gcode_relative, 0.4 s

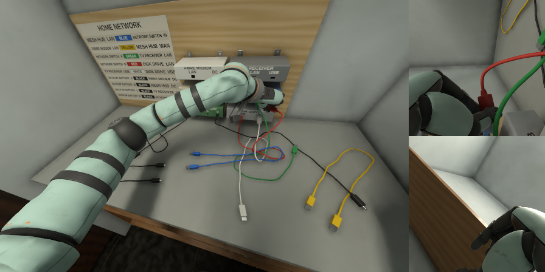R 543 -205 526, 92 38 9, -26 42 87, 16, tips 13 20 105, 12 60 105, 5 36 62. L 682 -51 144, 67 -10 -73, -4 99 -16, 0, tips 30 -37 101, 13 -48 106, 5 -38 52. Base. Head 17 27. Camera 249 26 413, 66 26 -70, 27 -96 -9

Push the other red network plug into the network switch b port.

T1 G91 G1 X-1.0 Y-0.6 Z0.3 A0.0 B0.0 C0.0 S16.2
T2 G91 G1 X-10.4 Y-0.9 Z0.9
T2 M100 (thumb) -1.0 13.0 5.6
T2 M100 (index) -1.9 -14.0 8.1
T2 M100 (middle) 0.0 0.0 1.2
M100 (base) -0.3 -0.1 0.0
